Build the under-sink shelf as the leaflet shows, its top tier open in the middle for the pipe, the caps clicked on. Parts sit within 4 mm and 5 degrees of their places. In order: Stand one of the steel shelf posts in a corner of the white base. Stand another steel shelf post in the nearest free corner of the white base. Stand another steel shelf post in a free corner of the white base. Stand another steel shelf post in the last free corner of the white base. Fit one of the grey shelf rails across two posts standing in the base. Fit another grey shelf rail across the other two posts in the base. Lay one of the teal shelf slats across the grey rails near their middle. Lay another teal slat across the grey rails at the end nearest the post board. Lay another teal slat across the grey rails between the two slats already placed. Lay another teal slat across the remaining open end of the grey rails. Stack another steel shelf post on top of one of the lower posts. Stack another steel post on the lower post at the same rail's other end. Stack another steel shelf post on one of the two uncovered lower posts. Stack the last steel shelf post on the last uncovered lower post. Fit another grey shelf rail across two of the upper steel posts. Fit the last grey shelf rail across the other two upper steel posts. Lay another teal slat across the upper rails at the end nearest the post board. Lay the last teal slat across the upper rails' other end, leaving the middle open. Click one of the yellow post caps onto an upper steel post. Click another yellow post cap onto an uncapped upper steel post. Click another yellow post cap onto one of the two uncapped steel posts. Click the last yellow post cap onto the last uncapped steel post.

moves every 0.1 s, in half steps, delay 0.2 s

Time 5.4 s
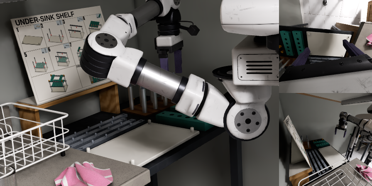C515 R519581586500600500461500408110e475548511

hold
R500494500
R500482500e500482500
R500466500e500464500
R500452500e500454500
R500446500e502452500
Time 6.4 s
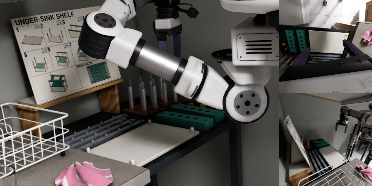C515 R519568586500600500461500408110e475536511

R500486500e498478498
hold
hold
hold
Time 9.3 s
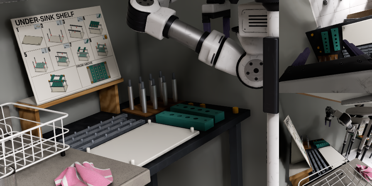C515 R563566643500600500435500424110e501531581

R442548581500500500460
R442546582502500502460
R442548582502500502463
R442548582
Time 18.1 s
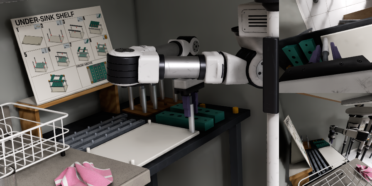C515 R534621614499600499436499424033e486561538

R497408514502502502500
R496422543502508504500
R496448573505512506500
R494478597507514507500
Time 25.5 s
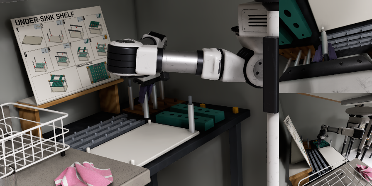C515 R494616648473594522435499424018e486557548

R510506495
R506508497
R502510498
R500512500
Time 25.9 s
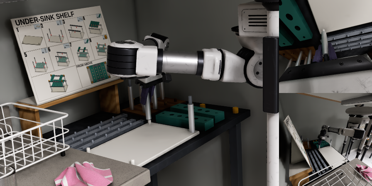C515 R495617647473594523435500424018e486558546

R500512500
R500512500
R500512500
R500512500
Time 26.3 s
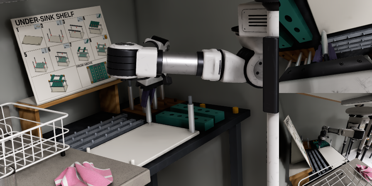C515 R495620647473594523435500424018e485559547

R500510500
hold
hold
R500502500500500500515
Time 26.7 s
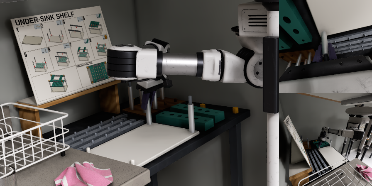C515 R495622646473594523435500424018e485560547

hold
hold
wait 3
R500498500
R498476500
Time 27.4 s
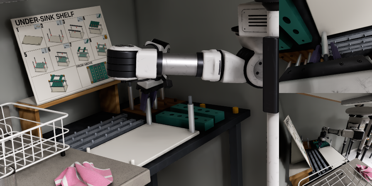C515 R495622646473594523435500424033e485560547

R498448500
R498420500e506466497
R500404502e508458499
R503412524e508460523
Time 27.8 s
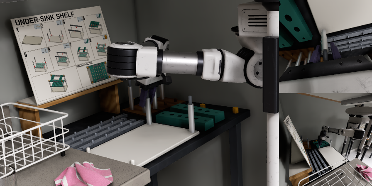C515 R495617647473594523435500424033e486557546

R506432554
R513464583
R515490601
R515506609
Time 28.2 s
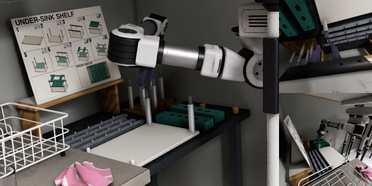C515 R496599652473594523435500424033e487550551

R516512611
R518514611
R518514611
R518514611
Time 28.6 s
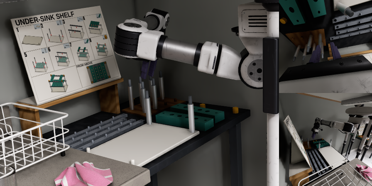C515 R499598674474594522435500424033e491549573

R516514611
R516514611
R515514609
R514512593
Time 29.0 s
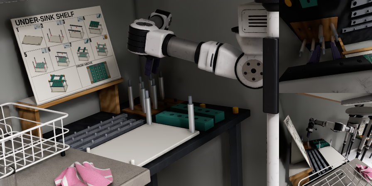C515 R503601697474594522435500424033e501552596

R510510573
R505506544
hold
R496500502
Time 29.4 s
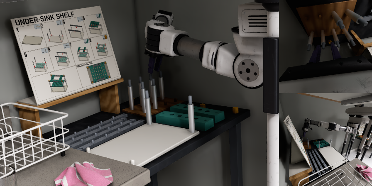C515 R506603717474594523435501424033e515556614

R498500500
hold
hold
hold
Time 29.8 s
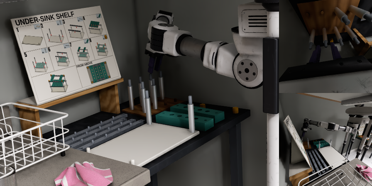C515 R506603719474594523435501424033e517556616

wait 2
R493526507
R485552512
R480576518
R480582518
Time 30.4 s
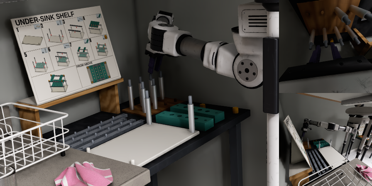C515 R506605720474594523435501424033e517557616

R483566514
R489540509
R494518505
R498506502
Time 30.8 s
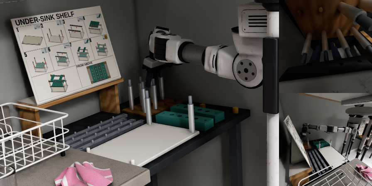C515 R502620723474594523435501424033e519565619

hold
hold
R500500500500500500467
hold
hold
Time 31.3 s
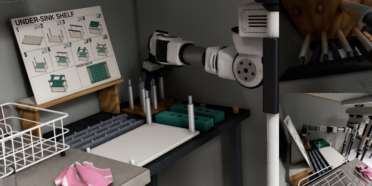C515 R501623724474594523435501424033e520567620

hold
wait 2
R500496500
R500480500
R500460498
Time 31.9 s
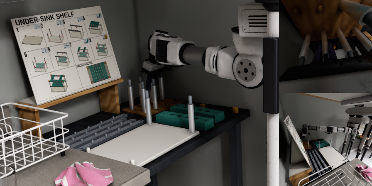C515 R501623724474594523435501424018e520567620

R507432493
R512410485500498500500
R507398475500496500500
R496400462498494500500
